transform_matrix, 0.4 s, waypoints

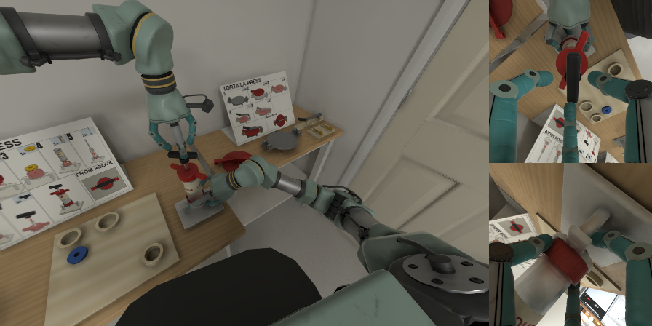R 502 -11 53, 32 72 -61, -92 8 -38, 61, tips 0 -33 146, 31 18 147, -37 28 148. L 504 2 284, 0 0 -100, -99 -13 0, 48, tips 0 33 147, 28 -17 146, -27 -16 146. Base. Camera 103 -30 574, 68 -25 -69, -35 -94 0
right matrix: 0.226 -0.922 0.315 0.502 -0.686 0.079 0.723 -0.011 -0.691 -0.380 -0.615 0.053; gripper: 0.061; thumb: 0.000 -0.033 0.146; index: 0.031 0.018 0.147; middle: -0.037 0.028 0.148
left matrix: 0.128 -0.992 -0.004 0.504 -0.992 -0.128 0.002 0.002 -0.003 0.004 -1.000 0.284; gripper: 0.048; thumb: 0.000 0.033 0.147; index: 0.028 -0.017 0.146; middle: -0.027 -0.016 0.146
base: 0.000 0.000 0.000

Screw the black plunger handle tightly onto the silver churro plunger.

right matrix: 0.228 -0.921 0.316 0.502 -0.687 0.078 0.722 -0.011 -0.690 -0.382 -0.615 0.052; gripper: 0.046; thumb: 0.000 -0.018 0.140; middle: -0.019 0.011 0.144
left matrix: 0.920 -0.393 -0.005 0.502 -0.393 -0.920 -0.002 0.003 -0.004 0.004 -1.000 0.284; thumb: 0.000 0.032 0.147; index: 0.029 -0.016 0.147; middle: -0.027 -0.016 0.147
